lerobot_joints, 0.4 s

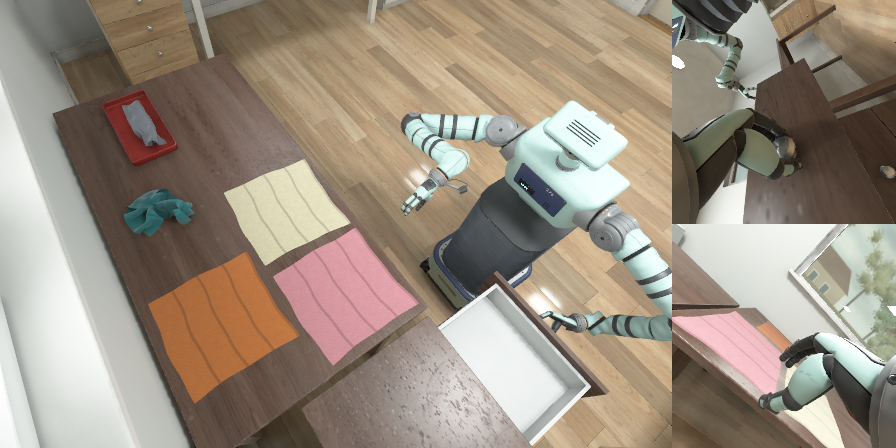R joints 68 64 -31 135 68 -108 104, 553 -171 952, 42 6 -91, 91 1 42, 52, tips 13 7 105, 18 72 105, 3 72 105. L joints 18 90 -85 113 -87 -92 122, 328 360 693, 97 3 -22, -10 94 -34, 21, tips 13 -23 104, 18 -59 105, 3 -54 105. Torso joints 122. Base. Camera 1154 199 1965, -31 -39 -87, -84 55 5
{"right_j1.pos": 67.8, "right_j2.pos": 64.5, "right_j3.pos": -31.5, "right_j4.pos": 135.2, "right_j5.pos": 68.4, "right_j6.pos": -108.4, "right_j7.pos": 104.0, "right_grip.pos": 65, "right_thumb_x.pos": 12.9, "right_thumb_y.pos": 6.7, "right_thumb_z.pos": 104.5, "right_index_x.pos": 17.6, "right_index_y.pos": 71.7, "right_index_z.pos": 105.3, "right_middle_x.pos": 3.5, "right_middle_y.pos": 71.7, "right_middle_z.pos": 105.5, "left_j1.pos": 17.9, "left_j2.pos": 90.3, "left_j3.pos": -85.3, "left_j4.pos": 113.1, "left_j5.pos": -87.4, "left_j6.pos": -91.8, "left_j7.pos": 121.7, "left_grip.pos": 26, "left_thumb_x.pos": 13.4, "left_thumb_y.pos": -22.8, "left_thumb_z.pos": 104.4, "left_index_x.pos": 18.0, "left_index_y.pos": -58.6, "left_index_z.pos": 105.1, "left_middle_x.pos": 2.9, "left_middle_y.pos": -54.1, "left_middle_z.pos": 104.5, "t1.pos": 121.9, "forward.pos": 0.0, "left.pos": 0.0, "turn_left.pos": 0.0}

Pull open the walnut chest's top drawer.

{"right_j1.pos": 67.8, "right_j2.pos": 64.5, "right_j3.pos": -31.5, "right_j4.pos": 135.2, "right_j5.pos": 68.4, "right_j6.pos": -108.4, "right_j7.pos": 104.0, "right_grip.pos": 65, "right_thumb_x.pos": 13.0, "right_thumb_y.pos": 6.8, "right_thumb_z.pos": 104.5, "right_index_x.pos": 17.4, "right_index_y.pos": 72.0, "right_index_z.pos": 105.0, "right_middle_x.pos": 3.5, "right_middle_y.pos": 71.8, "right_middle_z.pos": 105.4, "left_j1.pos": 17.9, "left_j2.pos": 90.3, "left_j3.pos": -85.3, "left_j4.pos": 113.1, "left_j5.pos": -87.4, "left_j6.pos": -91.7, "left_j7.pos": 121.7, "left_grip.pos": 62, "left_thumb_x.pos": 13.3, "left_thumb_y.pos": -7.7, "left_thumb_z.pos": 104.1, "left_index_x.pos": 18.0, "left_index_y.pos": -73.3, "left_index_z.pos": 104.9, "left_middle_x.pos": 2.8, "left_middle_y.pos": -69.1, "left_middle_z.pos": 105.3, "t1.pos": 121.9, "forward.pos": 0.0, "left.pos": 0.0, "turn_left.pos": 0.0}
